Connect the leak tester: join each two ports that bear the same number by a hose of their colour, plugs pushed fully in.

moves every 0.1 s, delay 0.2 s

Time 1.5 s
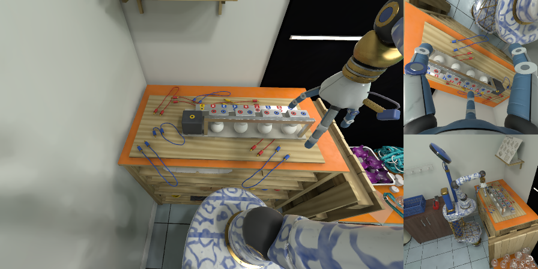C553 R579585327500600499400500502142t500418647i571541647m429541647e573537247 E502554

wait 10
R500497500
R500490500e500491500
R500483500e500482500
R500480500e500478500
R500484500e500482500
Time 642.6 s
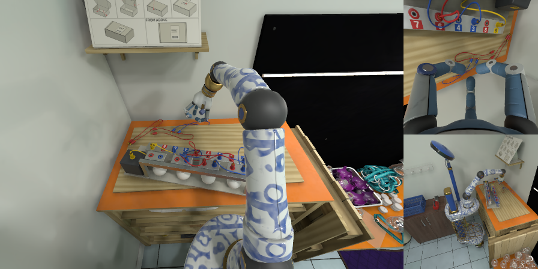C545 R486626406454588506435462566022t500481633i516509633m484509633e531554324 E497546

R479547534493526509500
R481549532494523509500e488535524
R483547530494520508500
R487536522495515506500
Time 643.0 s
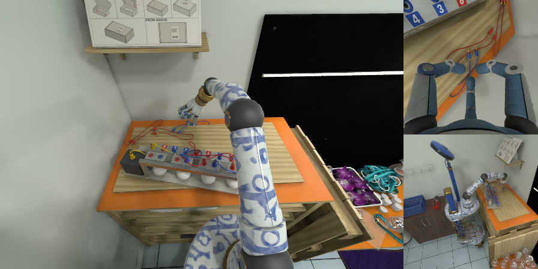C545 R476645421447583514473467590022t500481633i516509633m484509633e526569336 E497546

R493523514498509504500
R497510506500504502500
R499503502
hold
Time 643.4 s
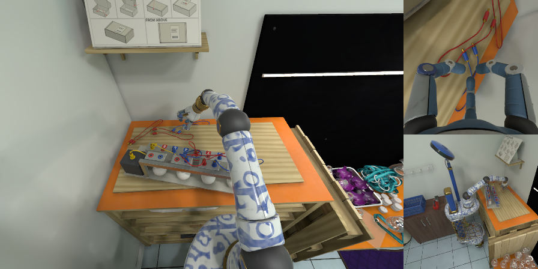C545 R471656428444581518489471595022t500481633i516509633m484509633e523579341 E497546

R500500500
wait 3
B500503500
B500510500
B500521500
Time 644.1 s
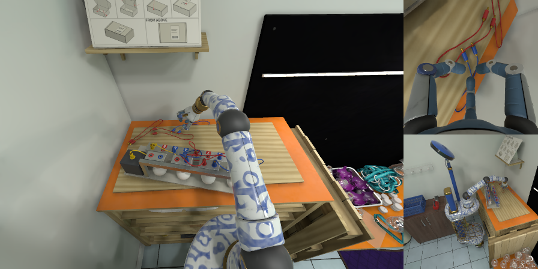C545 R471656428444581519489470595022t500481633i516509633m484509633e523580341 E497546

B500531500
B501539500
B501544500
B501546500
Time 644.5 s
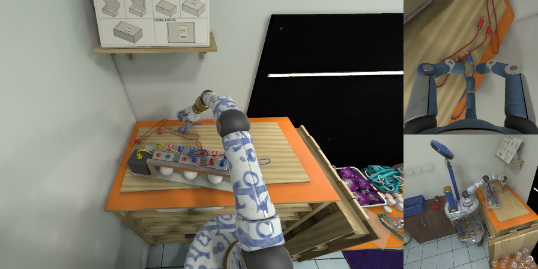C545 R471656428444581519489470595022t500481633i516509633m484509633e523580341 E497546

B500544500
B500540500
B500533500
B500524500
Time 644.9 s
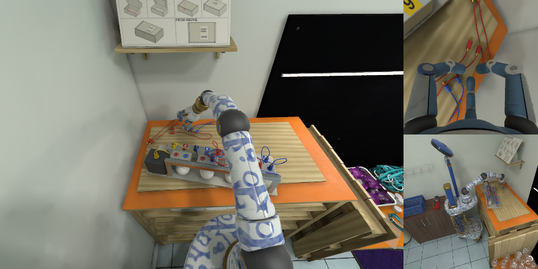C545 R471656428444581519489470595022t500481633i516509633m484509633e524579341 E497546

B500513500
hold
hold
hold
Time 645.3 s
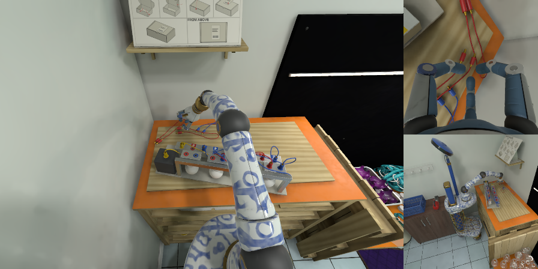C545 R471656428445581519489470595022t500481633i516509633m484509633e524579341 E497546

hold
hold
hold
R500496500t500499500i501501500m499501500
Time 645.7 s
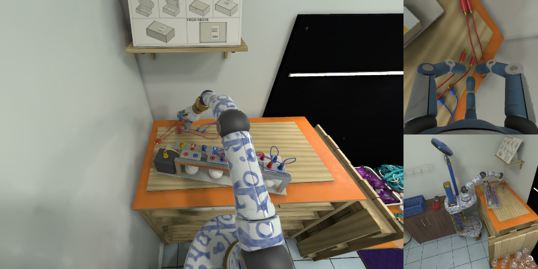C545 R471656428444581519489470595022t500481633i516509633m484509633e523579341 E497546

R500490500
R500477500
R499471502500501499500
R496495510499503495500
R493529516498505492500
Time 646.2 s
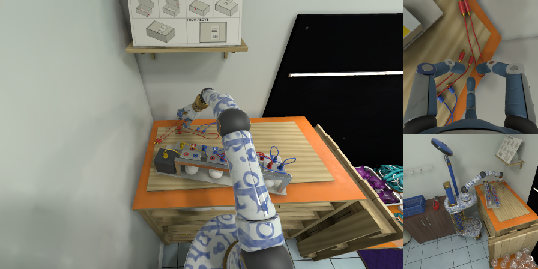C545 R471649428445581519489470595024t500480633i517510633m483510633e523577340 E497546

R493548514498504494500
R497550506498502497500
R500542501
R500533501
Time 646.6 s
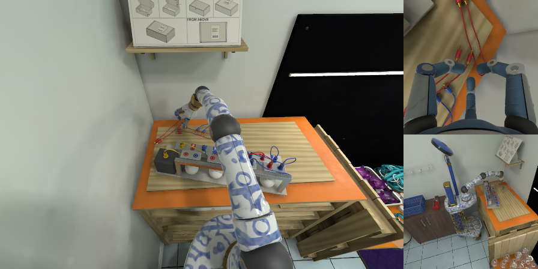C545 R469662433453586519491474596024t500480633i517510633m483510633e518592344 E497546

R500521500
R500511500
R500505500
hold
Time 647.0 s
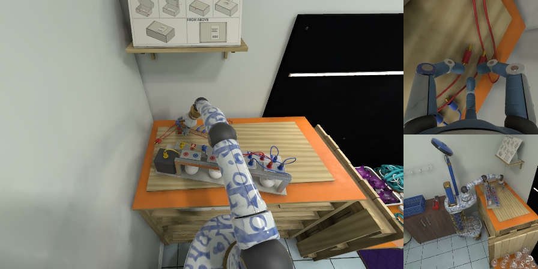C545 R469674434453586519492475596024t500480633i517510633m483510633e517598346 E497546

hold
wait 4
R501501500
R501503500
R502505500
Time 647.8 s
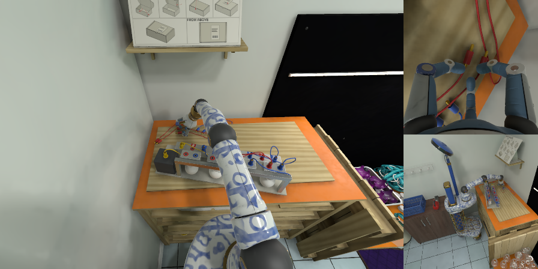C545 R469675434453586519492475596024t500480633i517510633m483510633e517598346 E497546

R501505500499500499500
R501505500
R500505500500500500500
R500504500
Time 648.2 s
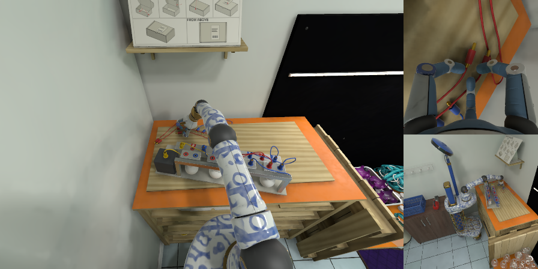C545 R470677434454587518492475597024t500480633i517510633m483510633e517600347 E497546

R500503500
R500504500m499500500
R500500500
hold
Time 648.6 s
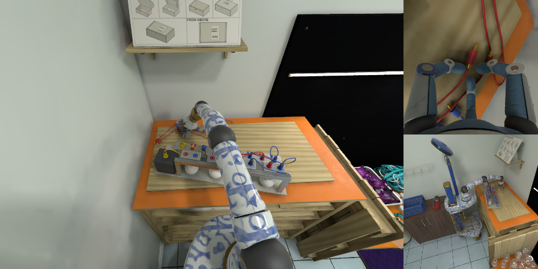C545 R470679434454587518492475596024t500480633i517510633m484510633e517601347 E497546

hold
hold
R500500500
Rm498500501
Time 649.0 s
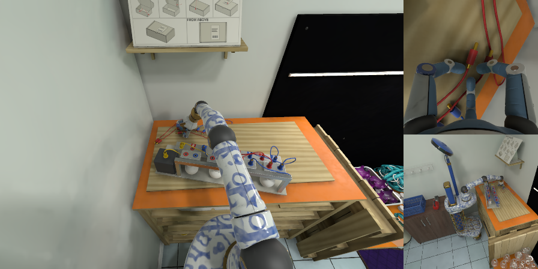C545 R470678434454587518492475596024t500480633i517510633m483510632e517600347 E497546

Rt500504500i496498500m502498501
Rt500505500i495497500m504497501
Rt500505500m504497500
Rt500500499i499499499m502498498
Rt500502498i496497497m505497496
Rt500502500i499499500m503498500
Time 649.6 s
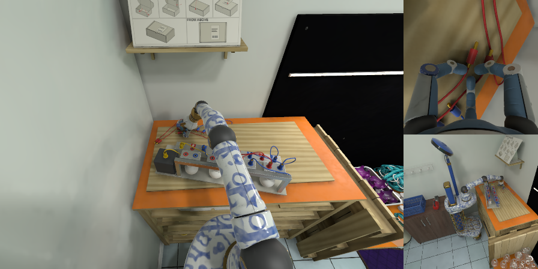C545 R470678434454587518492475596015t500485633i513508633m486509634e517600347 E497546

Rt500502500i497498499m503498499
Rt500504498i495497497m505497497
Rt500500501i501501501m500500501
R500501500i502501502m499500502
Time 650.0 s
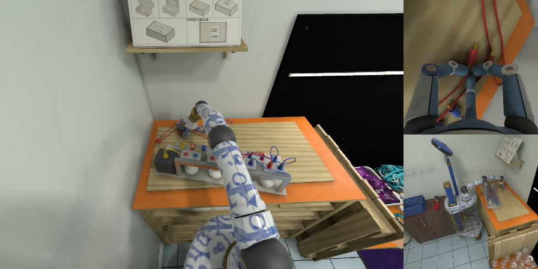C545 R470679434454587518492475596010t500487632i510506632m489507632e517601347 E497546

R500501500
hold
R500502500t500503501i497498500m503498500
Rt500504501i496498500m504497500
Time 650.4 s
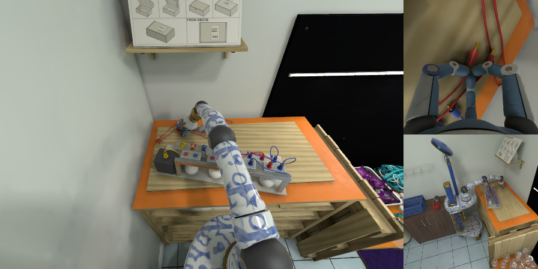C545 R470679434454587518492475596009t500488632i511506633m490506632e517601347 E497546

Rt500504501i495497500m504497500
Rt500505500i495497500m504497500
Rt500505500i495497500m505497500
Rt500506499i495497500m506496499
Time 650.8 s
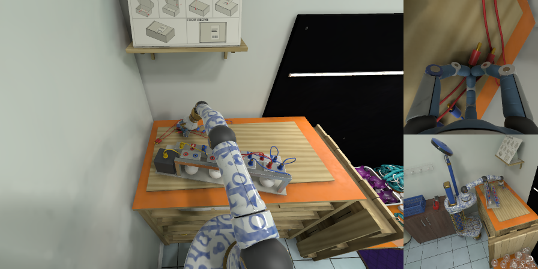C545 R470679434454587518492475596002t500491633i507504633m492505634e517601347 E497546

Rt500507498i495496499m502498498
Rt500505496i496497496m505496495
Rt500508494i492494493m510494492
Rt500510492i489492490m513492490
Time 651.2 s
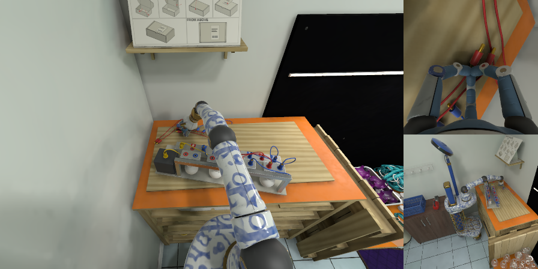C545 R470679434454587518492475596000t500493635i505504635m492505635e517601347 E497546

Rm513491490
hold
R499500500
R499497500
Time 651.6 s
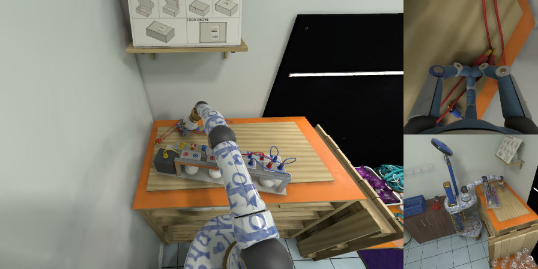C545 R470679434454587518492475596000t500494635i505504634m493505635e517601347 E497546

R499494500
R500488500t500509494i491493493m511493492
R500483499t500507495i494495495m508494494
R500481499t500506495m508495494
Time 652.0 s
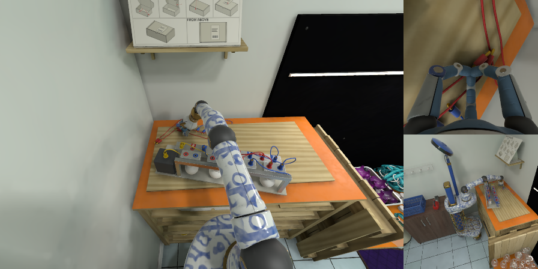C545 R470677434454587518492475597000t500494635i505504634m493505635e517599346 E497546

R500483500
R500491500
R500497500
hold
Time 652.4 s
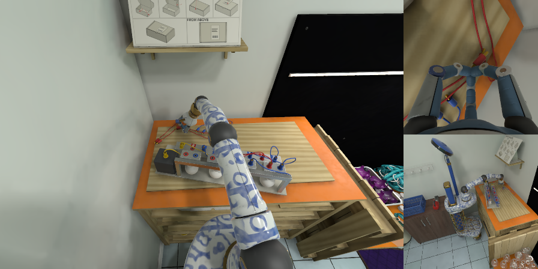C545 R470670434454587518492475596000t500493635i505504634m493505635e517596346 E497546

hold
hold
R505492496504499498500
R511482490508498496500
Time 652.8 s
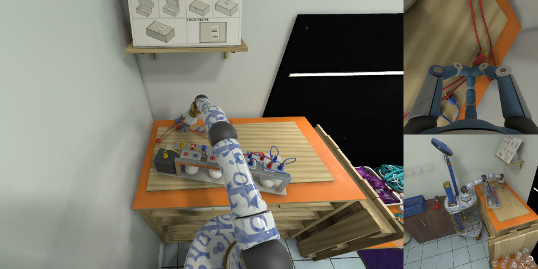C545 R470670434454587518492475597000t500493635i505504634m493505635e517596346 E497546

R518468481514498493500t500507495m509495494
R524460475518497490500t500508495i492495494m510494493
R528455471519496488500t500508494i491494493m510494492
R531455471518496487500t500509493i490494492m511493491
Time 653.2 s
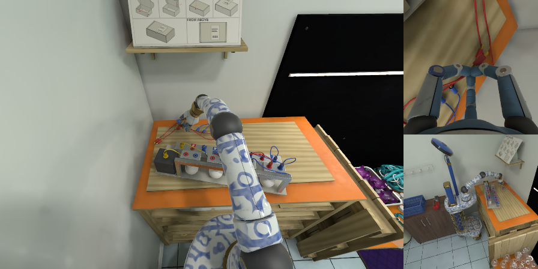C546 R476660429459586532487460591000t500493635i505504634m493505635e520569334 E497546

R533456473516495486500i490493491m512492490
R535457474513495485500t500510492i489492490m513492489
R538459476510495485500
R540460478506495485500m513492490
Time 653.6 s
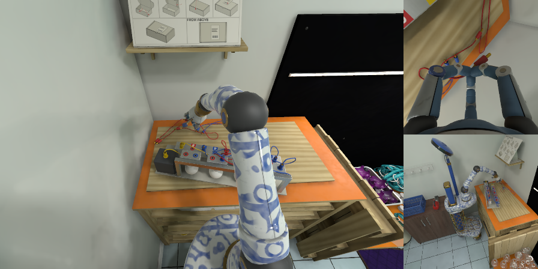C545 R490640418472581552471441576000t500494635i505504634m493505635e524547314 E497546

R542462481503495485500
R544464483500494484500
R546465483497494484500
R547466482495494484500
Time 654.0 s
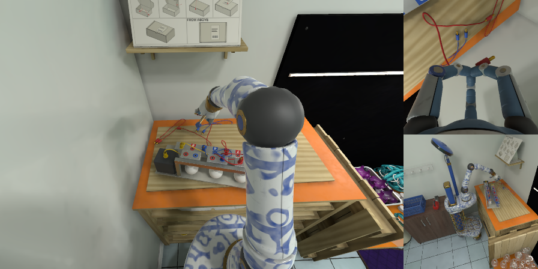C545 R508622409485579559452442566000t500494635i505504634m493505635e529537297 E497546

R545467477493493482500
R538472470491492479500
R518484459488492477500
R498496450485492476500
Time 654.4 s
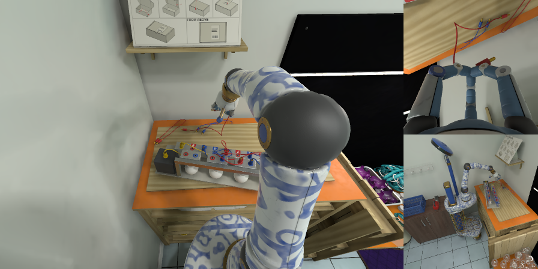C545 R527608399499585553432461562000t500494635i505504634m493505635e533533286 E497546

R482507449485493477500
R474516451485494479500
R472525455486495482500
R476533462487496485500
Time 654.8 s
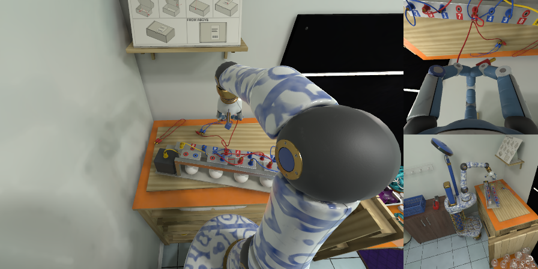C545 R526608378523590538417498556000t500494635i505504634m493505635e532532278 E497546

R484537474491497489500
R491534486495498494500
R496525494t500509493i490493492m512493491
R499514498t500509494i491494493m511493492
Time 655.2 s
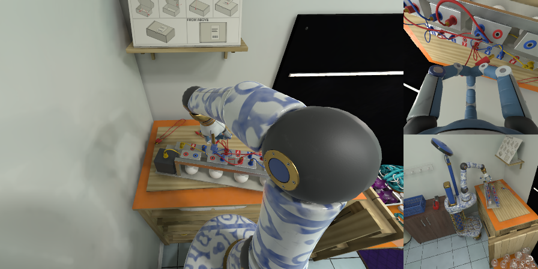C545 R518622363539588527416522549000t500494635i505504634m493505635e528533281 E497546

R500505500t500507495i494495495m508495494
R501501500
hold
hold
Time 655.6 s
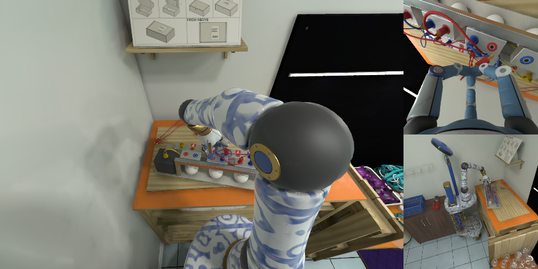C545 R517627362539588526416523549000t500493635i505504634m493505635e526533283 E497546

hold
hold
hold
hold
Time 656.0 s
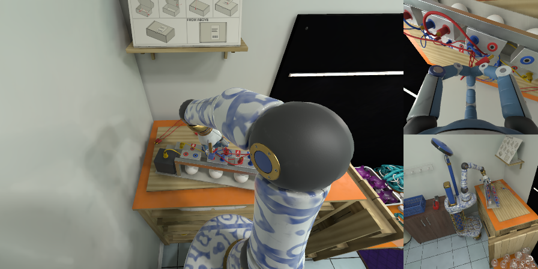C545 R517627362539588526416523549000t500493635i505504634m493505635e526533283 E497546

R500500497
R500501494
R500503491
R500506489
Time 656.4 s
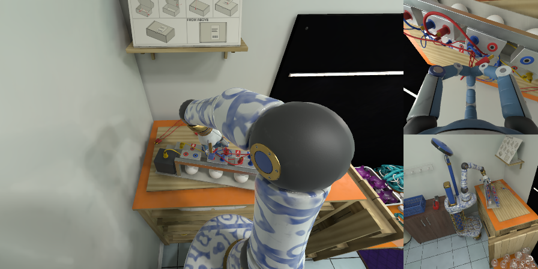C545 R517627362539588526416523549000t500493635i505504634m493505635e527533282 E497546

R500509492
R500511498499500500500
R501511502
R503508504
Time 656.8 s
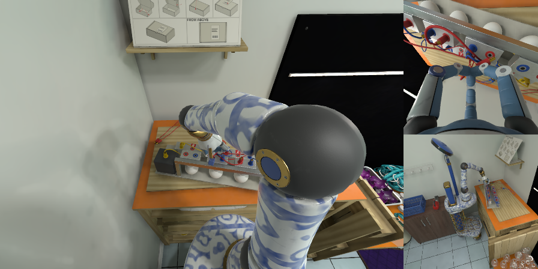C545 R517630358539588526416523549000t500493635i505504634m493505635e527533282 E497546

R504504506
R504501507
R503500506
R502500504
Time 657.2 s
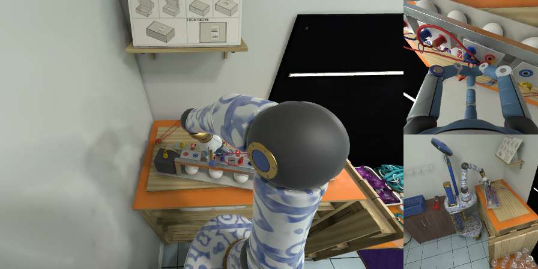C545 R518633360539588525416524549000t500493635i505504634m493505635e526534284 E497546

R501500503
R501500502
R501501502
R500502501
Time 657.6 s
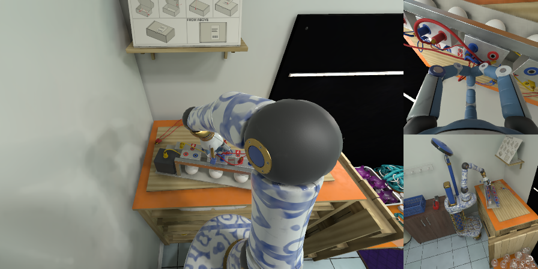C545 R519633362539588525416524549000t500493635i505504634m493505635e525534285 E497546

R498502500
R496502498
R495500497499500501500
R494497497499500502500
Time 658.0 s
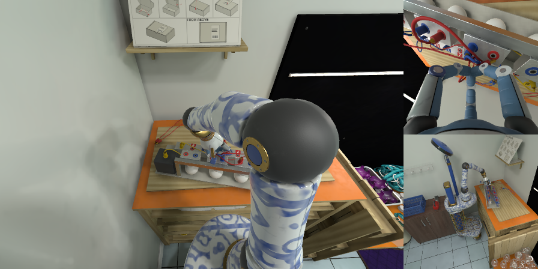C545 R519634362539588525416524549000t500493635i505504634m493505635e525534286 E497546

R494496497499500503500
R493496496498500503500
R492496495498501503500
R491497495498501503500
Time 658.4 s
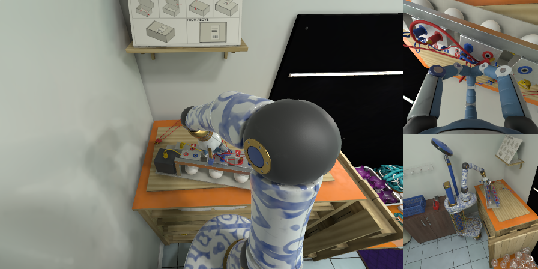C545 R516633361536590524415522548000t500493635i505504634m493505635e526534285 E497546

R491498495498500503500
R491499495498500503500
R495499497498500502500
R498500499
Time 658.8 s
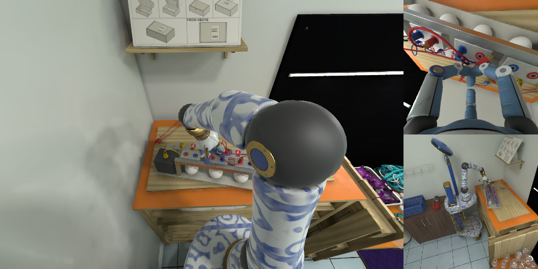C545 R512632358533592521415519548000t500493635i505504634m493505635e526533284 E497546

hold
hold
hold
hold
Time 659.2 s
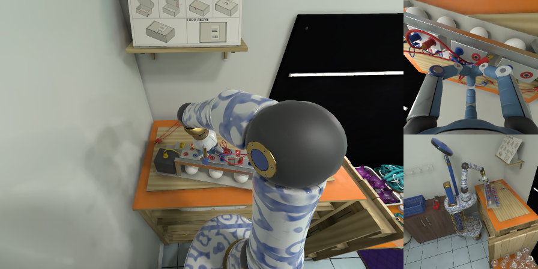C545 R511632358532593519414519548000t500493635i505504634m493505635e526533284 E497546

hold
R501496500
R501492500
R500494500
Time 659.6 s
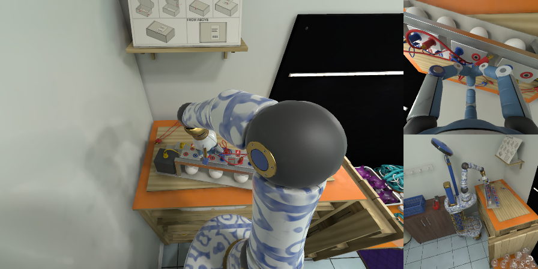C545 R511632358532593519414519548000t500493635i505504634m493505635e526533284 E497546

hold
hold
hold
hold
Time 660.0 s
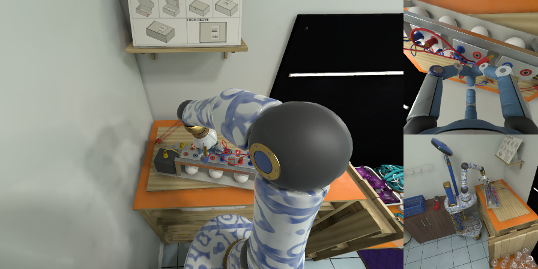C545 R511630358532593519414519548000t500493635i505504634m493505635e526533283 E497546

hold
hold
R506502502
R512504505
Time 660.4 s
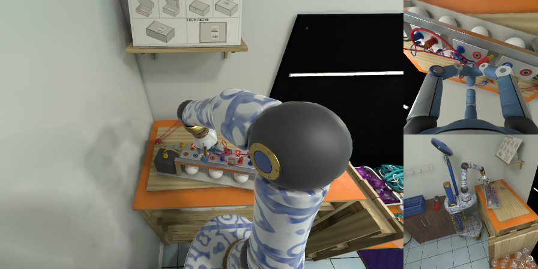C545 R511630358532593519414519548000t500493635i505504634m493505635e526533283 E497546

R515504507
R514504506
R514505506
R513504506
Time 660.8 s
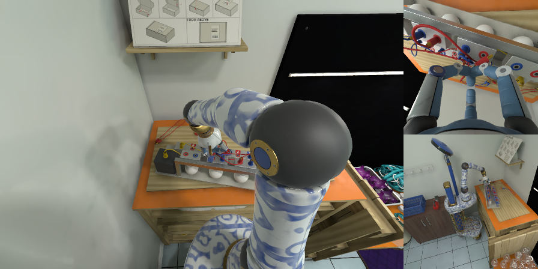C545 R516632360532593519414519548000t500493635i505504634m493505635e527533284 E497546

R508502504
hold
hold
hold
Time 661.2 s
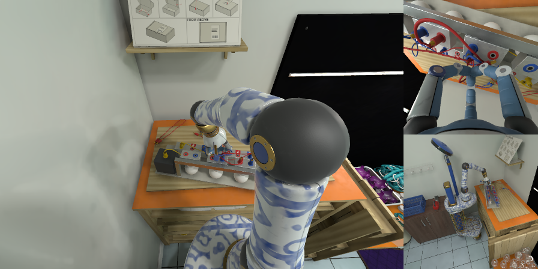C545 R520633362532593519414519548000t500493635i505504634m493505635e527534285 E497546

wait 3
R501501501
hold
R501501501
hold
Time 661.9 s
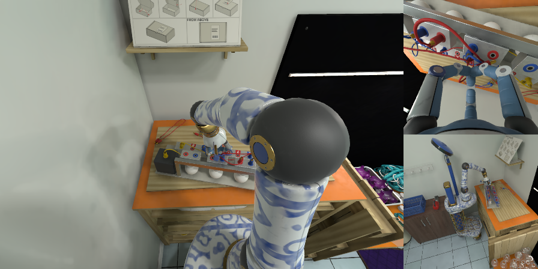C545 R520634362532593519414519548000t500493635i505504634m493505635e527534285 E497546

hold
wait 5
R500500500
R500501501
R500502501
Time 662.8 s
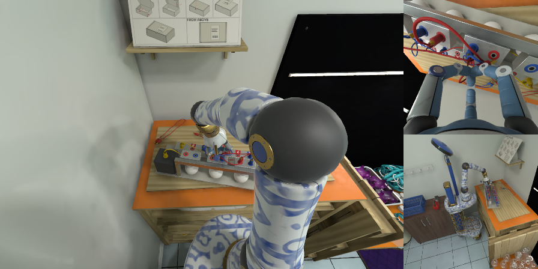C545 R520634362532593519414519548000t500494635i505504634m493505635e527534286 E497546

R500501501
R500501501
R500501501
R500502501
